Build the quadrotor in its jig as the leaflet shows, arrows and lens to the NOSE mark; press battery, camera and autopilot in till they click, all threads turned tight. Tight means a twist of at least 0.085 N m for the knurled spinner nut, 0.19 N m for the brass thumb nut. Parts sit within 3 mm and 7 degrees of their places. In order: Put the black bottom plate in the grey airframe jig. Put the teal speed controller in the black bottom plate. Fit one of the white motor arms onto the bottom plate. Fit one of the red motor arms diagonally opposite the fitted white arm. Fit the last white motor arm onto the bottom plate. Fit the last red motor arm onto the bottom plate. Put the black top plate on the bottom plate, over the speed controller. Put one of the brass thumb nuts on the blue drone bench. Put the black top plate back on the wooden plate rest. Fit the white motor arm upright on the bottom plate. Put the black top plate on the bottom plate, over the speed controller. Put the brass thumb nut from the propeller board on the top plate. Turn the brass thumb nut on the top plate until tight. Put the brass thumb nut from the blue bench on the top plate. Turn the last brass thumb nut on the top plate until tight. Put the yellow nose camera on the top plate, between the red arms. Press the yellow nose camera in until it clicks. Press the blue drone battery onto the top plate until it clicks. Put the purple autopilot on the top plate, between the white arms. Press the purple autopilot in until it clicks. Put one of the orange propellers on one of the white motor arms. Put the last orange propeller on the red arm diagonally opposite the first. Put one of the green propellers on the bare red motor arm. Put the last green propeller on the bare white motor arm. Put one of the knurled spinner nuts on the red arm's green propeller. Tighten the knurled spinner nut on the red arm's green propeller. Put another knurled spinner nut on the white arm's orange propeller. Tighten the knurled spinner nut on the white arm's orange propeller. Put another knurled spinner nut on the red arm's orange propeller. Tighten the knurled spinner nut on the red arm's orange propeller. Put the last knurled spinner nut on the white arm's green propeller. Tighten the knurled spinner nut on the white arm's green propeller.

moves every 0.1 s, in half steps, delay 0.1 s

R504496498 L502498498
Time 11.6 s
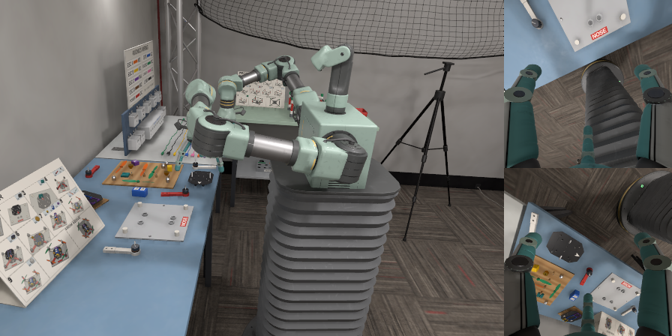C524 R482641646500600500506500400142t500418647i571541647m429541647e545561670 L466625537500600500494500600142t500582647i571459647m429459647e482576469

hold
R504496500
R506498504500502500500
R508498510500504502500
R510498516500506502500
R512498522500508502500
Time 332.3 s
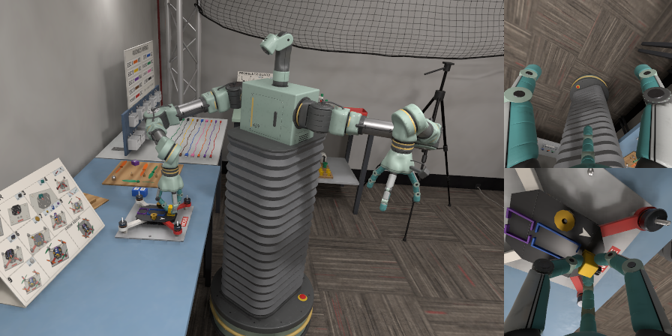C524 R436684560500600500600500496021t500484644i517510645m483510646e409616624 L615625495500600500447500415142t500582647i571459647m429459647e656591545

R500498506
hold
R500498504
hold
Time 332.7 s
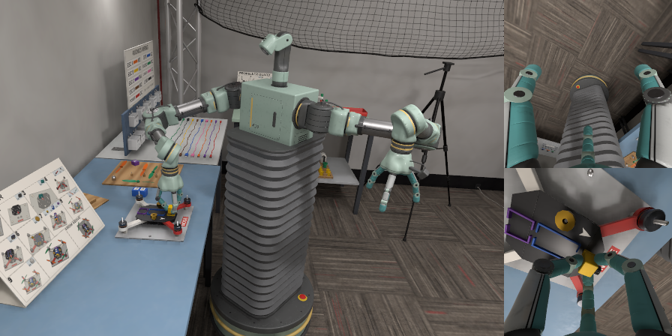C524 R436684560500600501600500496021t500484645i517510645m483510646e409616624 L614625494500600500447500415142t500582647i571459647m429459647e656591545

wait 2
Rt500515493i480489489m521488488
Rt500505498i493496497m507496497
Rt500499500i501500500m499500500
R500500504t500498500i501501500m499501500
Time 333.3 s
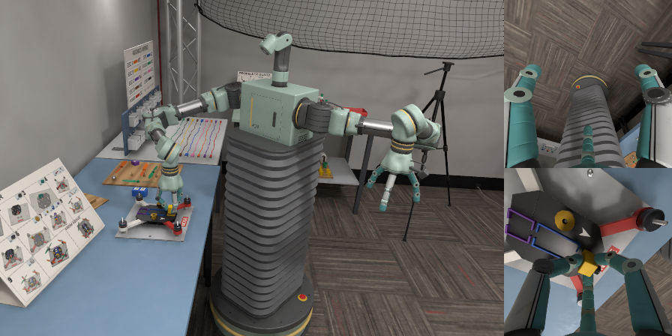C524 R436684560500600501600500496023t500483645i518510645m482510646e409616624 L615625494500600500447500415142t500582647i571459647m429459647e656591546

Rt500497500i502501500m498501500
Rt500496500i503502500m497502500
Rt500491500i507505500m493504499
Rt500492501i506504501m494504500
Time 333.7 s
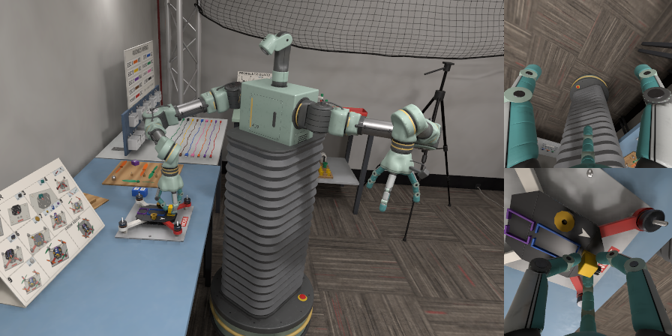C524 R436684560500600501600500496033t500477646i522512646m478513646e409616624 L615625494500600500447500415142t500582647i571459647m429459647e656591546

Rt500494501m496502500
Rt500497501
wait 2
R500484502
R500470500
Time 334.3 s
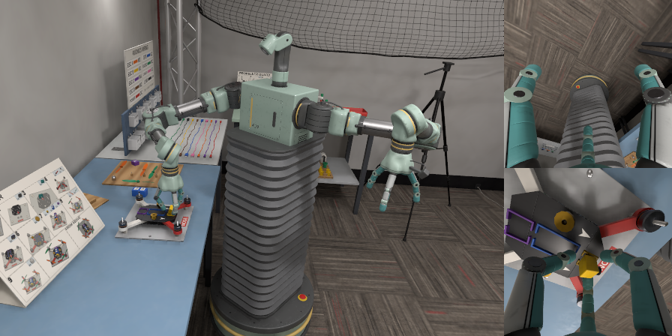C524 R436684560500600501600500496043t500471647i525515646m474515646e409616624 L615625494500600500447500415142t500582647i571459647m429459647e656591546

R498458500
R498456498
R498466500
R500476500
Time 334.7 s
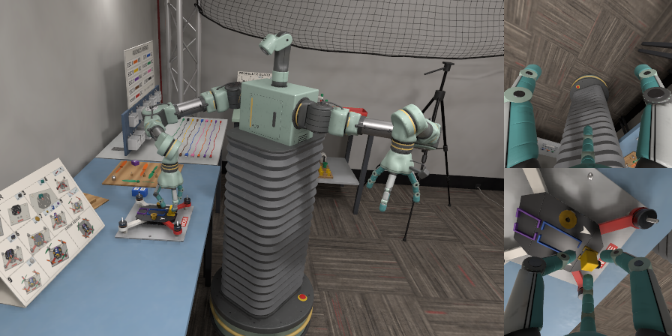C524 R435679560500600500600500496043t500471647i526515646m474515646e408612624 L615625494500600500447500415142t500582647i571459647m429459647e656591546

R500486502
hold
hold
hold
